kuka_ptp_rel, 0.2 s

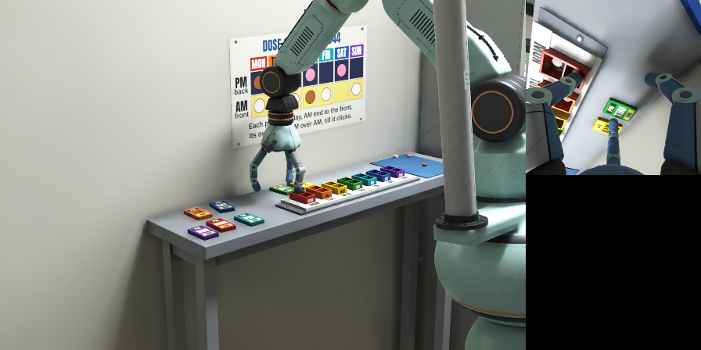R joints -14 34 99 -3 39 16, 487 126 885, 0 0 -100, 100 1 0, 100, tips 0 -58 147, 50 29 146, -50 29 147. Torso joints 280. Base. Camera -861 1261 1416, 75 -60 -28, -63 -78 -2

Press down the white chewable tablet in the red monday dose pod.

PTP_REL {A1 0.01, A2 -1.10, A3 -0.22, A4 0.09, A5 1.35, A6 -0.12}
GRIP(100.2)
